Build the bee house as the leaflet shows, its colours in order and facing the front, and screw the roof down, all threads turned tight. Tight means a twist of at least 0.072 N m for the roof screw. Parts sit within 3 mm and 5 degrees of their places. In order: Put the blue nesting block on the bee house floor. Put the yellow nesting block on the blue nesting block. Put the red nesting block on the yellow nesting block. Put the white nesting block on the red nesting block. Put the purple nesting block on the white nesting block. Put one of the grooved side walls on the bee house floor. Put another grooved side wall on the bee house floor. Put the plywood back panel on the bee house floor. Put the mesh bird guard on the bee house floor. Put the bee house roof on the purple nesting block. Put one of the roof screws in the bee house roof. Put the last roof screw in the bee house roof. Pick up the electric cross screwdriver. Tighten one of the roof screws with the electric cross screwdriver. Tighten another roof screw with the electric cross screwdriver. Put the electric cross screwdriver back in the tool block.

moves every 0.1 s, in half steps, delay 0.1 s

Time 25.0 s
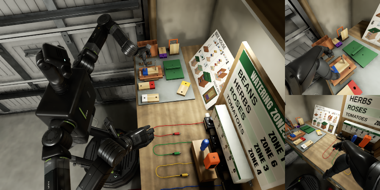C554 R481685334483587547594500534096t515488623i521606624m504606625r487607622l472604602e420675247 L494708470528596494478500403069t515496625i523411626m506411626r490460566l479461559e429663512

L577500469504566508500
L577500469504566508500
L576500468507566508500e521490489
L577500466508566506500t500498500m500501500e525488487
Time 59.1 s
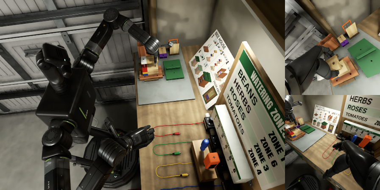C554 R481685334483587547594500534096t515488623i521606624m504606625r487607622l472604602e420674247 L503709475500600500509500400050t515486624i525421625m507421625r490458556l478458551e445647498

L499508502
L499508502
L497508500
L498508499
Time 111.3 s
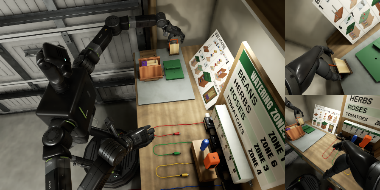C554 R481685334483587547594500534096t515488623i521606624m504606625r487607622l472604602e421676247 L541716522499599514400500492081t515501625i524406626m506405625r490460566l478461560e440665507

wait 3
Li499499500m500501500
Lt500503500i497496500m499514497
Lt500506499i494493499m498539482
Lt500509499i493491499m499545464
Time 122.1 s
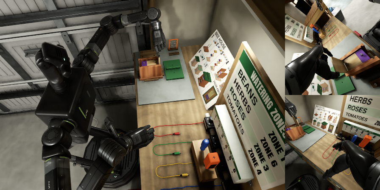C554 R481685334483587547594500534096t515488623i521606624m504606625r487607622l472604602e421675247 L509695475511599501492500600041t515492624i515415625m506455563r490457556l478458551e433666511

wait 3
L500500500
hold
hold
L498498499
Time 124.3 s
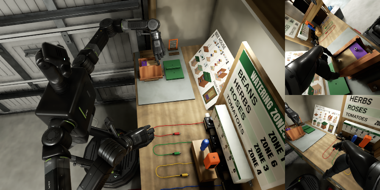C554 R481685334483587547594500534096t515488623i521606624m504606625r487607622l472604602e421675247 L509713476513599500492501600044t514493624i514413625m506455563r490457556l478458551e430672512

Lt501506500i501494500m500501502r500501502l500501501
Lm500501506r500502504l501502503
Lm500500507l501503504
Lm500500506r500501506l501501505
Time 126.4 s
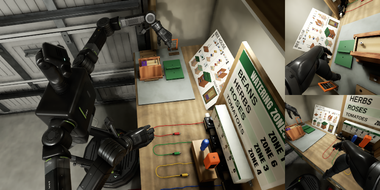C554 R481685334483587547594500534096t515488623i521606624m504606625r487607622l472604602e421676247 L522708502508599510421500561054t515500624i515406625m506456574r490459566l478461559e425671514

L539498574503432500500
L540500575503432500500
L542500576501432498500
L544510580503438500500t500501500
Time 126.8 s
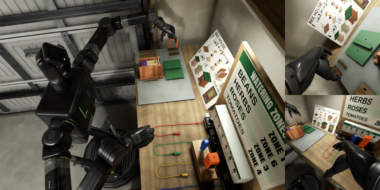C554 R481685334483587547594500534096t515488623i521606624m504606625r487607622l472604602e421676247 L530709518503599513402500519055t515501624i515406625m506456574r490459566l478461559e428670513

L544524583503452500500e555486475
L539534571503472500500
L528532555
L517522531
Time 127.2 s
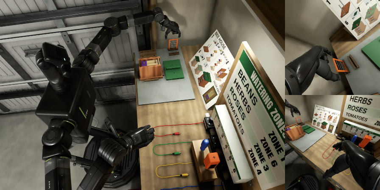C554 R481685334483587547594500534096t515488623i521606624m504606625r487607622l472604602e421676247 L538713533499599514400500491056t515502624i515406625m506456574r490459566l478461559e438667508

L507510513
L500500500
hold
L497496498500500500500
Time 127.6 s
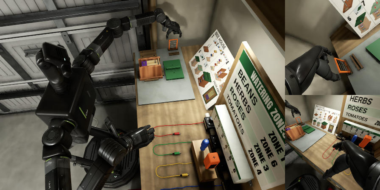C554 R481685335483587547594500534096t515488623i521606624m504606625r487607622l472604602e421676247 L540716536499599514400500491056t515502624i515406625m506456574r490459566l478461559e442669506

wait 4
L500496497
hold
hold
hold
L498508499t500501500i500498500
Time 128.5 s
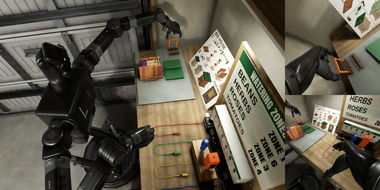C554 R481685334483587547594500534096t515488623i521606624m504606625r487607622l472604602e421676247 L540716536499599514400500491056t515502624i515406625m506456574r490459566l478461559e442669506

L497520498t500499500i499500500
L497526498i500501500
L498522499
L498512499
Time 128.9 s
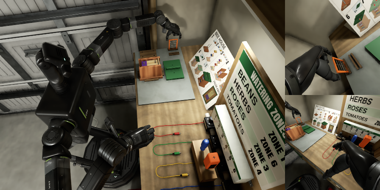C554 R481685334483587547594500534096t515488623i521606624m504606625r487607622l472604602e421676247 L539720536499599514400500491055t515501624i515406625m506456574r490459566l478461559e441670507

hold
hold
Lt500497500i500504500
Lt500495500i500506500
Lt500495500i500506500
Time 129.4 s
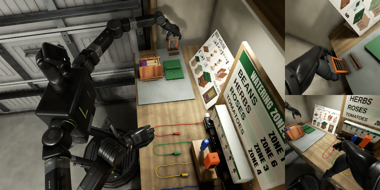C554 R481685334483587547594500534096t515488623i521606624m504606625r487607622l472604602e421676247 L539721536499599514400500491052t515499624i515408625m506456574r490459566l478461559e441671507

Lt500495500i500506500
Lt500495500i500506500
Lt500495500i500506500
Lt500499500i500502500
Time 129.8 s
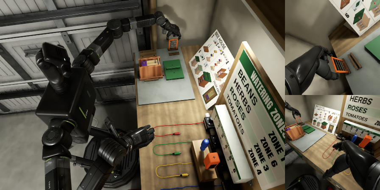C554 R481685335483587547594500534096t515488623i521606624m504606625r487607622l472604602e421676247 L539721536499599514400500491044t515494624i515415625m506456574r490459566l478461559e441671507

Lt500492500i500508500m500500499r500500499
Lt501485500i501514500m500500497r500500497l501500497
Lt501481499i501518499
Lm500500497r500500497
Lt501481499i501518498m500500497r500500497l501500498
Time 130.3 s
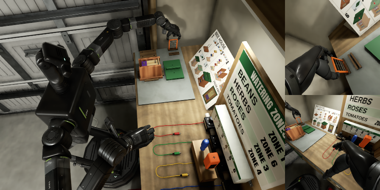C554 R481685334483587547594500534096t515488623i521606624m504606625r487607622l472604602e421676247 L539721536499599514400500491042t515493624i515416626m506456572r490460564l479461557e441671507

Lm500500497l500500498
Lm500500497r500500497l500500498
Lm500500497r500500497l500500498
hold
L498488499m500500497r500499497l500499498
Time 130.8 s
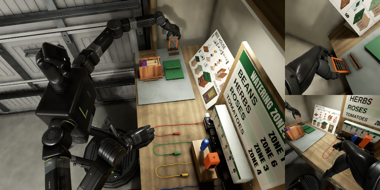C554 R481685334483587547594500534096t515488623i521606624m504606625r487607622l472604602e421676247 L539721536499599514400500491042t515493625i515416625m506456567r490460560l479461554e441671507

L498468499
L493446489500504500500m500500497l500499498
L481432475497514500500
L465426457494526501500i502518498m500499498r499499499l500499499
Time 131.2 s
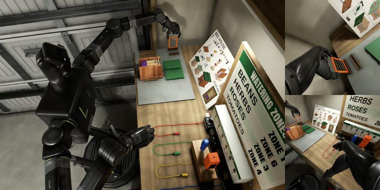C554 R481685335483587547594500534096t515488623i521606624m504606625r487607622l472604602e421676247 L539715535499599514400500493042t515493625i515416625m506456564r490459557l478459552e441669507

L449428442492538501500
L441432433490542500500
L437434428489546501500r500499499
L440434428489546504500e466494511
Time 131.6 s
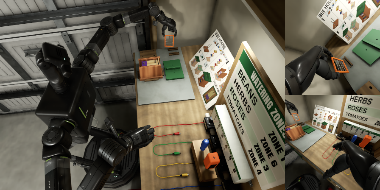C554 R481685335483587547594500534096t515488623i521606624m504606625r487607622l472604602e421676247 L529701523502600508401500517042t515493625i515417625m506455563r490458556l478459551e432668511

L440436425488548506500e477490507
L439444422488550506500e481490505
L436454419488556509500
L436470419487560513500
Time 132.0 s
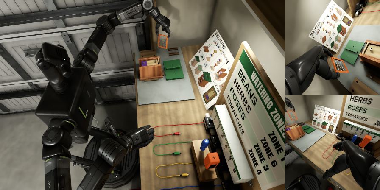C554 R481685334483587547594500534096t515488623i521606624m504606625r487607622l472604602e421676247 L518690509501600501412500548042t515493625i515417625m506455563r490457556l478459551e426667513

L438482421488562516500
L442494422489564517500
L442498422489564517500
L442500422491562518500
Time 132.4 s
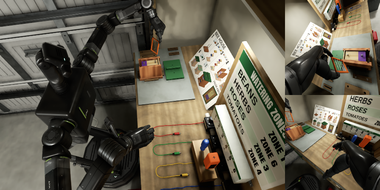C554 R481685334483587547594500534096t515488623i521606624m504606625r487607622l472604602e421676247 L505687493491599496440497580042t515493625i515417625m506455563r490457556l478459551e426666513

L442500422494562521500
L444504423497560520500
L447508428496554518500
L456514440497540513500e509494495
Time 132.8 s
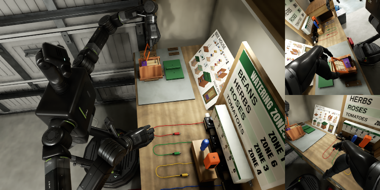C554 R481685334483587547594500534096t515488623i521606624m504606625r487607622l472604602e421676247 L494687479478597499477495597042t515493625i515417625m506455563r490457556l478459551e430665511

L468522457499522507500
L481520475
hold
L497502498499500502500
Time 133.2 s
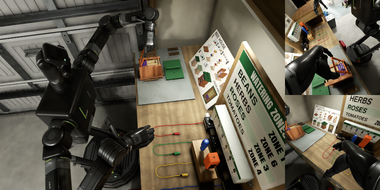C554 R481685334483587547594500534096t515488623i521606624m504606625r487607622l472604602e421676247 L488691472474596503491495599042t515493625i515417625m506455563r490457556l478459551e431665511

hold
hold
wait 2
L502500501
L501502506499498504500
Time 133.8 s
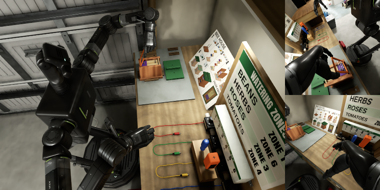C554 R481685334483587547594500534096t515488623i521606624m504606625r487607622l472604602e421676247 L488691472473596502491495599042t515493625i515417625m506455563r490457556l478459551e431666511

L502504507
L502506504
L500506500
L498504496
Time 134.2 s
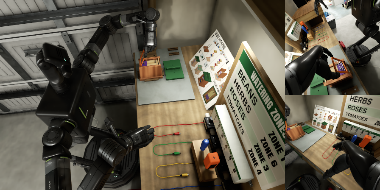C554 R481685334483587547594500534096t515488623i521606624m504606625r487607622l472604602e421676247 L488692473471596502490496599042t515493625i515417625m506455563r490457556l478459551e431666511

L498500496499500502500
L500500503493500499500
L501500508490500500500
L504500508
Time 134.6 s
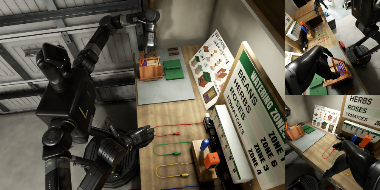C554 R481685334483587547594500534096t515488623i521606624m504606625r487607622l472604602e421676247 L488693472471596500491497600042t515493625i515417625m506455563r490457556l478459551e431666511

L503500502498500499500
L500498497499500494500
L492498497499500492500
L488496499501500488500
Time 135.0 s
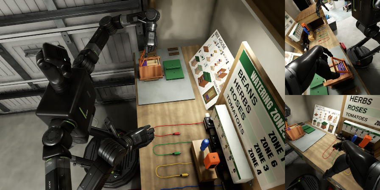C554 R481685334483587547594500534096t515488623i521606624m504606625r487607622l472604602e421676247 L489694473472596497490500600042t515493625i515417625m506455563r490457556l478459551e431667511

L484496498503500487500
L484496498501500486500
L484498498501500486500
L486498499501500486500
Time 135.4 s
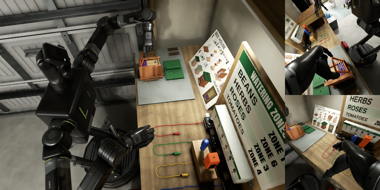C554 R481685334483587547594500534096t515488623i521606624m504606625r487607622l472604602e421676247 L487693473480598498490500600042t515493625i515417625m506455563r490457556l478459551e426669513

L484498498501500486500
L484498498501500486500
L484498498501500486500
L486500499501500486500
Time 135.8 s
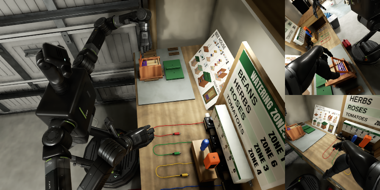C554 R481685334483587547594500534096t515488623i521606624m504606625r487607622l472604602e421676247 L484693473490600499490500600042t515493625i515417625m506455563r490457556l478459551e420671515

L484500498501500486500
L486500499501500486500
L485500496501500486500
L487502497500500487500
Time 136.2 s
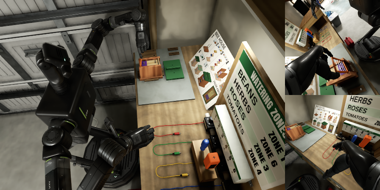C554 R481685334483587547594500534096t515488623i521606624m504606625r487607622l472604602e421676247 L481694473500600500491500600042t515493625i515417625m506455563r490457556l478459551e415674517

L487502497500500487500
L486504499501500488500
L487502497501500488500
hold
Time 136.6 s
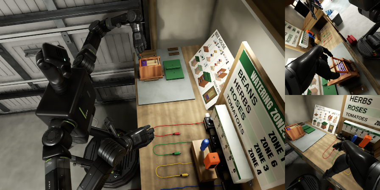C554 R481685334483587547594500534096t515488623i521606624m504606625r487607622l472604602e421676247 L479694473509600500490501600042t515493625i515417625m506455563r490457556l478459551e409677518

hold
hold
hold
hold
